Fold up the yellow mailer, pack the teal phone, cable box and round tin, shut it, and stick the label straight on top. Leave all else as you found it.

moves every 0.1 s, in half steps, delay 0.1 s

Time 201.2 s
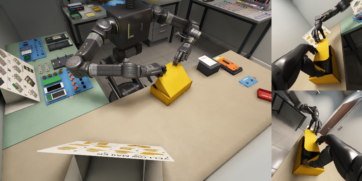C547 R530643414541588523577453543076t515501625i524592626m507594625r490541564l478540557e419624410 L564644447475588461547547575076t515499625i524408626m506407625r490459564l478460558e610631555

L496458518500496500500r500501501l500501501
Rl501500501 L487442520502486499500
Rr500499501 L472450509503468498500e507476492
Rl501499501 L457466493504454499500l501500500e499500463
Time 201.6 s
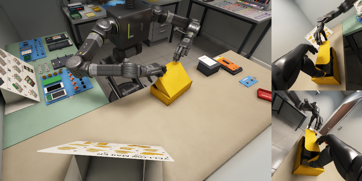C547 R530643414541588523577453543077t515501625i524592626m506593625r490541565l479540559e419624410 L563636450478589460542546578076t515499625i524408626m507407625r490460566l478461560e611628557

Rm500498500 L448472481504448499500e493514428
L450478473504444499500
L451484459502442499500
L453490445500444500500
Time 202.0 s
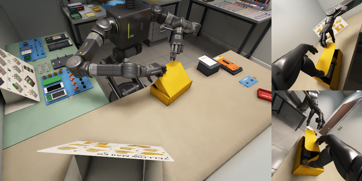C547 R530643414541588523577453543077t515501625i524592626m506593625r490540566l479539560e419624410 L553631445495591458510543590076t515499625i524408626m507407625r490460566l479461560e609629543

L461502432500454500500
L473518431502466499500
L486534455502482499500
R502490499m500497501 L498542484
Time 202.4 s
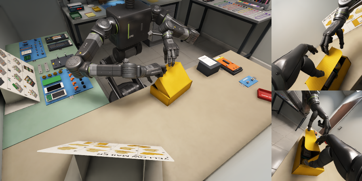C547 R529643414541588523577452543077t515501625i524592626m506593625r490540566l479539560e419624410 L546633431507591459483542589076t515499625i524408626m507407625r490460566l479461560e599632517

R506468485 L506542495e501520514
R518456464498498501500m500499500 L509536496
R548474441498496501500m500501500e574490479 L508522497
R579502425498494504500e609496478 Lt501500499
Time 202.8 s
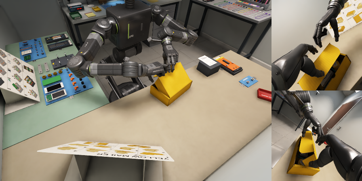C547 R532638409541588523577453544075t515501625i524592626m506591626r490540566l479539560e422622408 L547641430508591459482542589076t515498625i524408626m507407625r490460566l479461560e598635517

R595520423496494505500m500501500e631498484
R596524428496496505500e634496494
R584524439497496502500e628490504
R574526449497496502500
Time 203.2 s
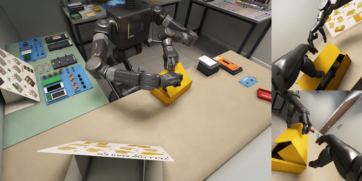C547 R551642392537590524576456548076t515501625i524592626m506592626r490540566l479539560e447621405 L548642429508591459482542589077t515499624i524408626m507407625r490460566l479461560e598636517

R564544472495494504500
R558574507494490505500
R545590533494488505500 Lt499500501
R538592544494488505500
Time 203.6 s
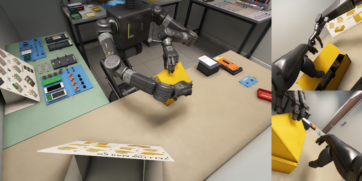C547 R563654389533591524574459553076t515501625i524592626m506592626r490540566l479539560e471621409 L548642429508591459483542589076t516499624i524408626m507407625r490460566l479461560e598636517

R521574542495490504500
R503548533497494502500
R488526527498496501500
R480516523e466514491
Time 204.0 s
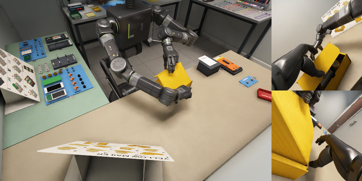C547 R567668396529593524571462559076t515501625i524592626m506592626r490540566l479539560e477627413 L548642430508591459482542589077t516499625i524408626m507407625r490460566l479461560e598636517

R482512519500498500500
R488504511 Lt499499499
hold
hold
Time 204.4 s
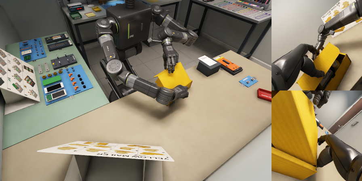C547 R564670399529593524571463560076t515501625i523592626m506592626r490540566l479539560e471630412 L547642430508591459483542589077t515499624i524408626m507407625r490460566l479461560e598636517

hold
R500498503
L502502499502500499500
Rt499501499i501500500 L508510491511500502500
L515518484519502506500t499499501
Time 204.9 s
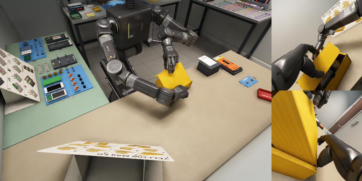C547 R564671399529593524571462560076t515501625i523592626m506592626r490540566l479539560e471630412 L548642429508591460483541589077t515499624i524408626m507407625r490460566l479461560e598636517

L517522480525502506500
L516524481524502505500
R500498503t500499500 L510526487521500504500
Ri501501500 L507530492517500502500t499498500
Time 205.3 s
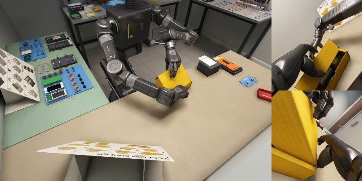C547 R564671399529593524571462560075t514502624i523592626m506592626r490540566l479539560e471630412 L551647426504597475482525595077t515499625i524408626m507407625r490460566l479461560e597633514

L502530499513500500500
Rt501500501 L495532504511500502500
L492532509512500503500t498496500i500502500
Ri501500499 L490530510512500503500t497495500
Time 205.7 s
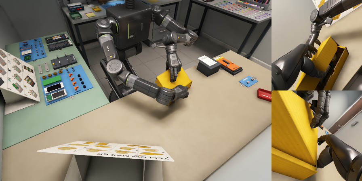C547 R564671399529593524571462560076t515501624i524592626m506592626r490540566l479539560e471630412 L551653425502599486481514597080t516501624i523405625m507407625r490460566l479461560e595634512

L495520506508502501500i500504500
L498512504t497494500m500501500
Ri501501500 L500508503504500499500t497493501i501505501
Ri501502500 Lt496492501
